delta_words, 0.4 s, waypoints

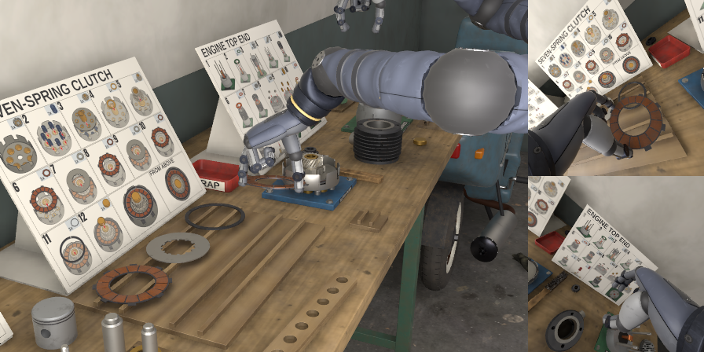R 212 239 1474, 0 100 0, -92 0 39, 54, tips 15 12 125, 24 81 126, 6 82 125, -10 40 66, -22 39 59. L 9 419 1014, 0 100 0, 96 0 -26, 56, tips 15 2 125, 15 -94 126, 7 -45 62, -11 -43 56, -22 -42 51. Base. Camera 532, 0 37 93, 100 0 0

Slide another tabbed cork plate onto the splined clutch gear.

R right 0t500500500i500500500m500500500r500500499l500500500 L right 50 up 11 away 140 cw 7 close 15t500479502i501522501m500501501r500500500l501501500 B500500500
